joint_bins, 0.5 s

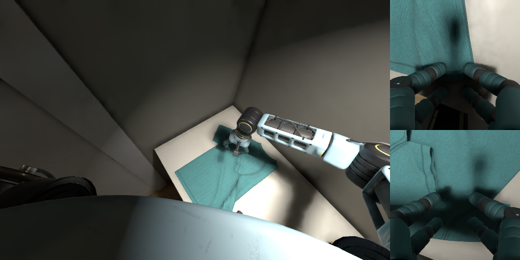R joints 59 33 -91 94 62 -74 -13, 425 -112 76, 0 0 -100, 21 98 0, 34, tips 19 -25 131, 19 25 131, -19 25 131, -19 -25 131. L joints -3 -3 -87 90 -6 -98 153, 84 -90 18, 4 9 -99, -39 -91 -10, 19, tips 18 17 131, 19 -18 131, -19 -18 131, -19 17 131. Torso joints 834. Base. Camera 117 11 718, 49 10 -87, 19 -98 0

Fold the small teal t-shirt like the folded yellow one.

128 128 128 128 128 128 128 78 128 128 128 128 128 128 128 128 128 128 128 128 127 139 133 140 135 141 124 49 128 129 128 128 128 128 128 128 128 128 128 128 128 128 128 128
